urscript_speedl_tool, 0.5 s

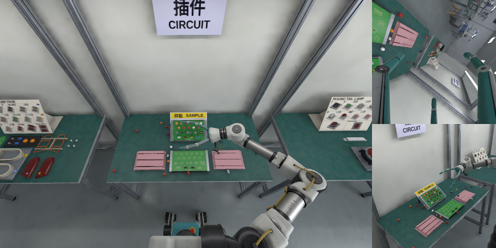R -10 762 444, -95 31 5, -31 -95 -1, 175, tips 0 -96 200, 83 48 200, -83 48 200. Base. Camera 1882, 0 81 58, 100 0 0

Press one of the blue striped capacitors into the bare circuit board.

speedl(in_tool([-0.093, -0.075, 0.092, -0.43, -0.28, 2.28]), a=5)
rq_move(0)
set_thumb([0.000, 0.000, 0.000])
set_index([0.000, 0.000, 0.000])
set_middle([0.000, 0.000, 0.000])
set_base([0.000, 0.000, 0.000])
